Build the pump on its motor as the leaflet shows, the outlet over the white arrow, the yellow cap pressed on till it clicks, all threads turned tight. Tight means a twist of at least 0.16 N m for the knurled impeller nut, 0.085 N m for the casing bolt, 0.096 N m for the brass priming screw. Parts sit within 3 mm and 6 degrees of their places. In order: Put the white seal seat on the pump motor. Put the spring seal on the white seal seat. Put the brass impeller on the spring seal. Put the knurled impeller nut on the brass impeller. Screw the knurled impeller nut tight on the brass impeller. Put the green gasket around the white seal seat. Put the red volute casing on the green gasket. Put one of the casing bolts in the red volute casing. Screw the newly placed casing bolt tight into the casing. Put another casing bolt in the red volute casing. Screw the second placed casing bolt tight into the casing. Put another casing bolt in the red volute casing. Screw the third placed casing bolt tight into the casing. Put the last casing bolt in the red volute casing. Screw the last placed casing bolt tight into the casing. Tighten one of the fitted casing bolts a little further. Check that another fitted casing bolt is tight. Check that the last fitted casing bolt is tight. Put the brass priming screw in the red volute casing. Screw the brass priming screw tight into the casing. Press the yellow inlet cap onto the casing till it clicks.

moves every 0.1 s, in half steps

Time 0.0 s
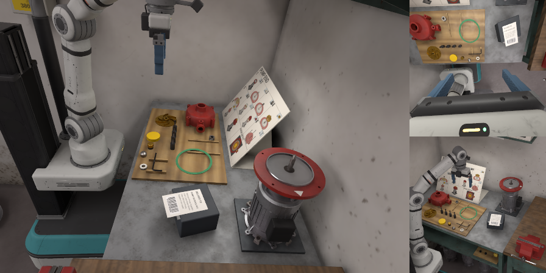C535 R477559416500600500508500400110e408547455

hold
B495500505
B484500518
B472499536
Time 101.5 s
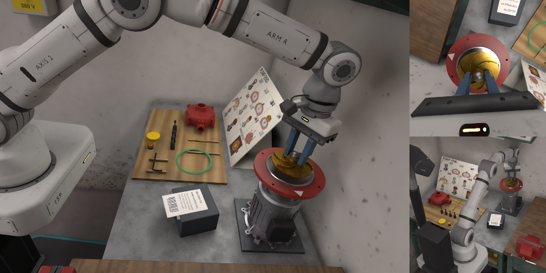C535 R565589367499600500441499581030e475512367

R498500500500440500469
R498498500500462500500
R500498500
hold
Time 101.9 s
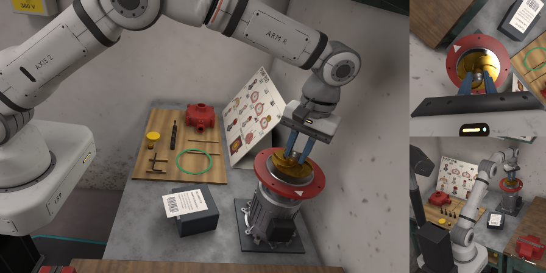C535 R565589367499600500420499560023e475512367

hold
hold
hold
hold
R502500498500528500500
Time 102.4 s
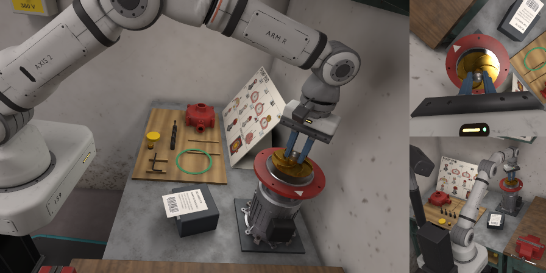C535 R565589367499600500421499562022e475512367

R502500498500554500500
R502500498500566500500
R502500498500564498500
R502500498500542498500
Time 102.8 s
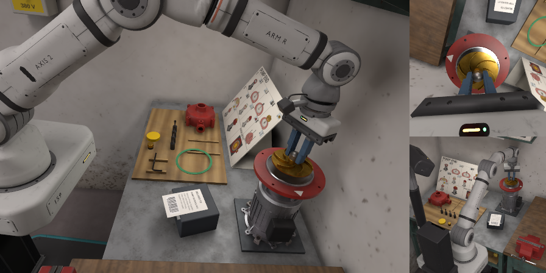C535 R565589367500600501454499589022e475512367

R500500498500518500500
hold
hold
R500500498500502500511
hold
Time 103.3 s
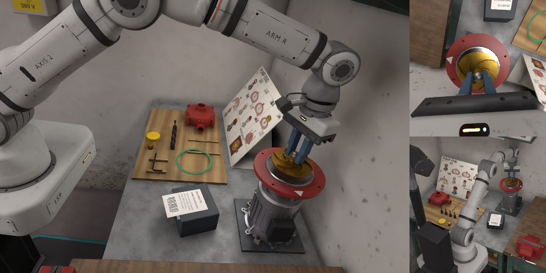C535 R565589367500600500457499590022e475512367

hold
hold
hold
hold
R500476500
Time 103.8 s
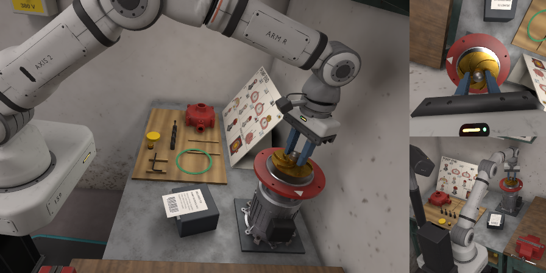C535 R565589367499600501458499591033e475512367

R493452503500500500487
R463444511500496500500
R429452523502492500500
R409464530502490500500
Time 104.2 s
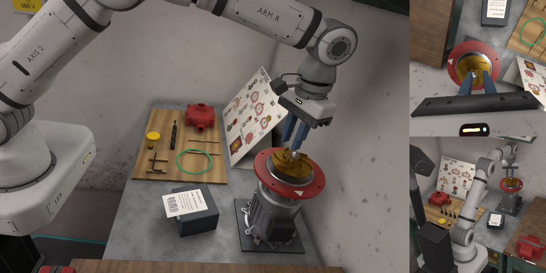C535 R558579370500600501455499589020e467503368

R400476532502488500500
R400486536502488500500
R399492538502488500500
R406510546502486500500
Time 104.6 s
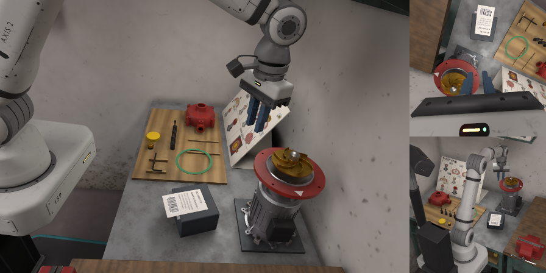C535 R536576377500600502447498585020e448489370

R417532552504486501500
R438556558504486501500
R458574559502486500500
R477586559502486500500
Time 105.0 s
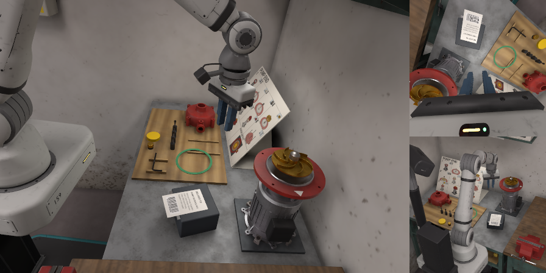C535 R521587389500600504439497579020e441485374

R490592555502488500500
R496594554502488498500
R496594554504488499500
R496592554504488499500
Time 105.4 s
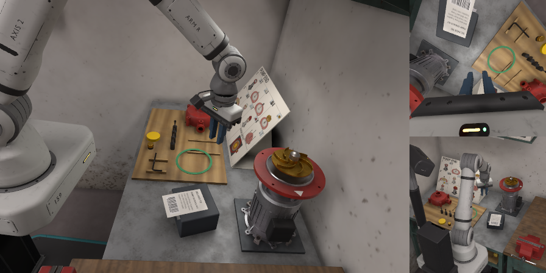C535 R520608401500600506431496573020e451491380

R494594554502490498500
R494594554502490498500
R496594552502488498500
R496592544502490498500
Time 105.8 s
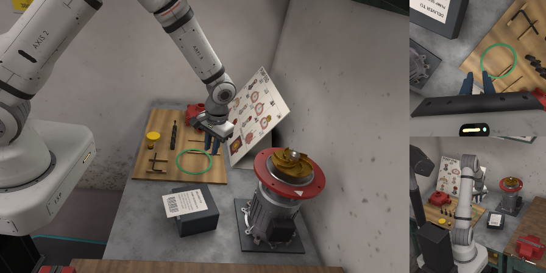C535 R519628413500600507425495566020e461501389

R496588532502494498500
R499568516
R499546506
R500522502
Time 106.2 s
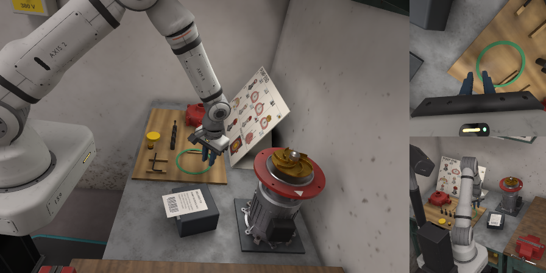C535 R519644417500600508424495564020e469510394

R498506500
hold
hold
R502516502498500498500
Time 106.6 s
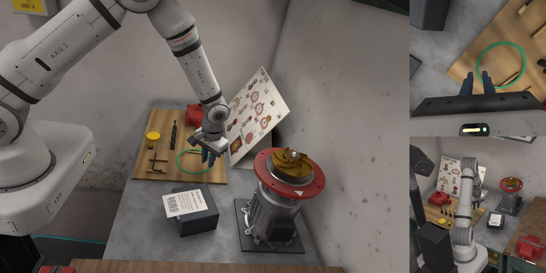C535 R519644417500600508424495564020e469510394

R503532505495500495500
R503538505
R502534502
R500520498500500498500
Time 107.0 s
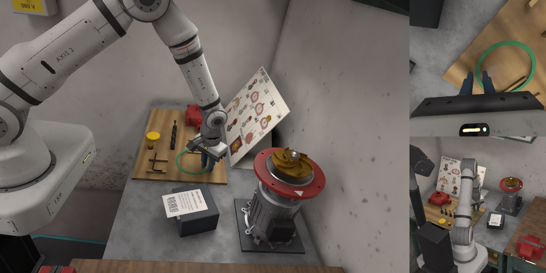C535 R519652418502600506424498564020e472515396

hold
hold
R500500500500500500480
hold
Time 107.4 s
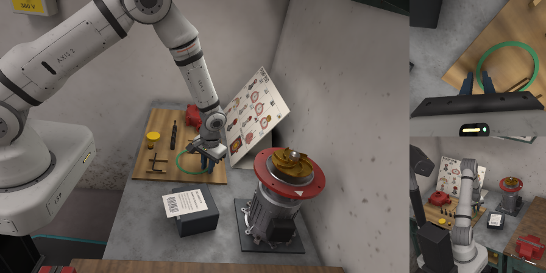C535 R519653418503600506424499564020e472516397

hold
hold
hold
hold
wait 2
